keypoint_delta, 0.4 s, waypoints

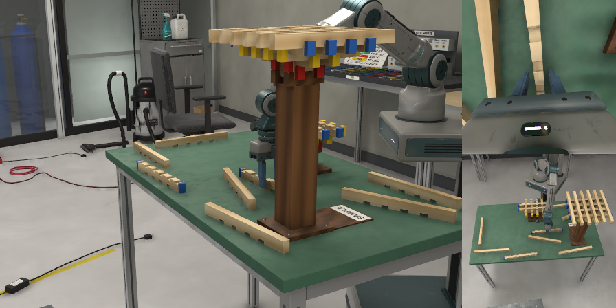R 104 490 1521, 0 100 -1, 85 1 53, 40. Base. Camera 1293, 0 26 97, 100 1 0

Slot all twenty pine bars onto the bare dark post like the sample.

R500505500 B500500500
